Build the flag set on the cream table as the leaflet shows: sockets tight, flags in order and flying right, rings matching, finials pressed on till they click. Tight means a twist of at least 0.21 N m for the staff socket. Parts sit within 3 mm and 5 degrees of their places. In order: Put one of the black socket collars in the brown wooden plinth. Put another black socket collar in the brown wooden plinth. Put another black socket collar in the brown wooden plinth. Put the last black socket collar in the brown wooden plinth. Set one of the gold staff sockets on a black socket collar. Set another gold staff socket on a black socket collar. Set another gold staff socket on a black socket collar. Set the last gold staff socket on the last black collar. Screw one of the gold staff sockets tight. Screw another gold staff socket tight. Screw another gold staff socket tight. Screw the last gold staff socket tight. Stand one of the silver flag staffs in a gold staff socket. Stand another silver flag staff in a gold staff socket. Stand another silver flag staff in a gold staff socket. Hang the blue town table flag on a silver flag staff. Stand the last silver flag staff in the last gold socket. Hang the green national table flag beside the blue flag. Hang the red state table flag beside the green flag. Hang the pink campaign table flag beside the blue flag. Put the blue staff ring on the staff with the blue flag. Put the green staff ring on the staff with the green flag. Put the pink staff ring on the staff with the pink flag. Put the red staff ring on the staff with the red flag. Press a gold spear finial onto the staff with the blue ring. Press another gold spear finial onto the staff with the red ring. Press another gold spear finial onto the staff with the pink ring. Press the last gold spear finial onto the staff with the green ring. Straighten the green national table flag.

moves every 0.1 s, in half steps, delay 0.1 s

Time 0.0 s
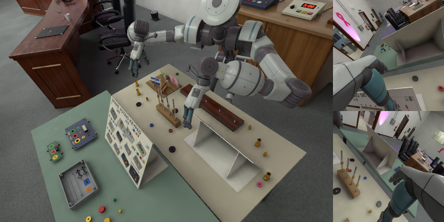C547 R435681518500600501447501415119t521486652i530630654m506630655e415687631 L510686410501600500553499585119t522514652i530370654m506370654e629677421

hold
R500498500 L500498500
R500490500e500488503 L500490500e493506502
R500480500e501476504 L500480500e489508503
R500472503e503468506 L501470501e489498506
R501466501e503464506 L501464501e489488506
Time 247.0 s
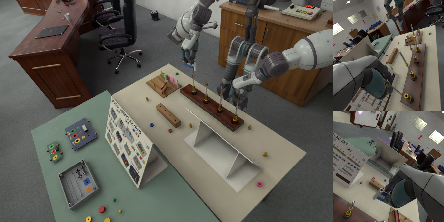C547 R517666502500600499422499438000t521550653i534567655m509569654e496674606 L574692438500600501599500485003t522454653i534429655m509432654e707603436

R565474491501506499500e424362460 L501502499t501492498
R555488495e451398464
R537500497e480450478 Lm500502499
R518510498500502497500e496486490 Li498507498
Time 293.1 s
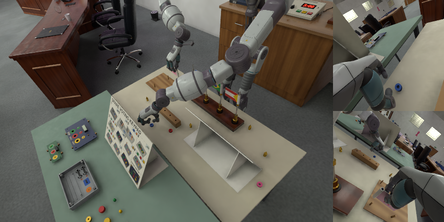C547 R489711551499600500420499441000t521549653i533567654m508565655e478618672 L441743450500600500599500512020t524470633i525413635m509446593e572647462

R538406458t500510497m500493497e480470455
R542410457e477470447
R543412456e476470438
R543412453e476466432
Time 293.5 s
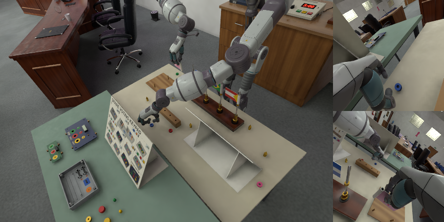C547 R497692543500600500420500441000t521549653i533567654m509565655e474612663 L441744450500600500599500512020t524470633i525413635m509446593e572647462

R545412451e479462427
R546416450e480462420
R545416451e483460420
R540432456e488464424
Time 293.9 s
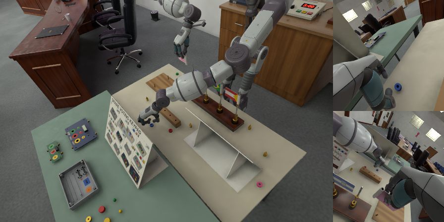C547 R506673533500600500420500441000t521549653i533567654m509565655e469604649 L441743450500600499599500512020t524470633i525413635m509446593e572647462

R535446461
R524470473
R514492486
R506504494
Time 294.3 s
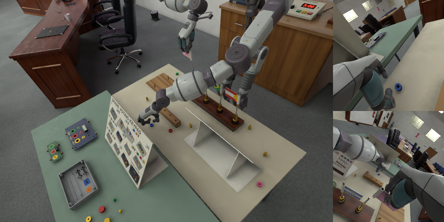C547 R513662525500600500420500441000t521549653i533567654m509565655e467598635 L441743450500600500599500512020t524470633i525413635m509446593e572647462

hold
hold
hold
R503506500500496503500
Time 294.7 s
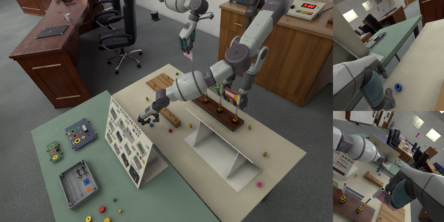C547 R514662524500600500420500441000t521549653i533567654m509565655e467599633 L441743450500600499599500512020t524470633i525413635m509446593e572647462

R506512497500494506500
R510520496500490508500
R511524494502486510500
R506522494500490508500
